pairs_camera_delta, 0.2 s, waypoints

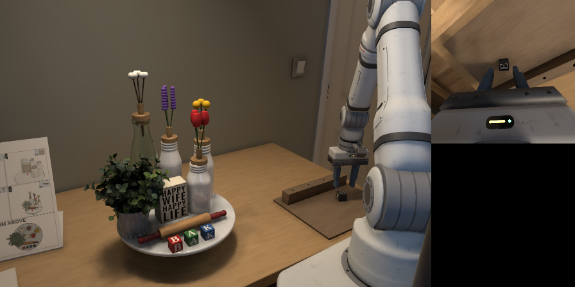R 413 128 1096, 1 93 36, -100 3 -7, 42. Base. Camera 591, 0 -93 -37

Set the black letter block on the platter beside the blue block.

position x=-1 y=+16 z=+7 rotation rx=+0.0 ry=+0.9 rz=+0.4 | base forward=+0 left=+0 turn_left=+0.0
